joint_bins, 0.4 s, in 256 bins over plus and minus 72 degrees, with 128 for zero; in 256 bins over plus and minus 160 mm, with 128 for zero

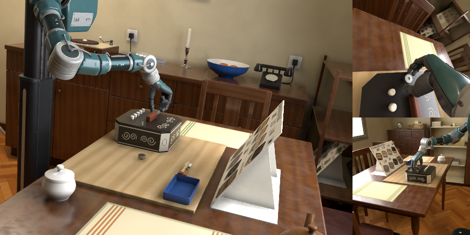R joints 48 28 -74 101 51 -54 4, 462 80 881, 0 0 -100, 42 91 0, 31, tips 15 24 124, 23 70 125, 6 70 125, -10 40 66, -21 39 60. Torso joints 786. Base. Camera 1134 -1366 1321, -36 89 -28, 90 41 13

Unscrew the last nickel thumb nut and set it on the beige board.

105 110 140 136 58 80 213 64 128 132 128 128 125 128 128 124 128 128 128 128 128 128 128 128 128 128 128
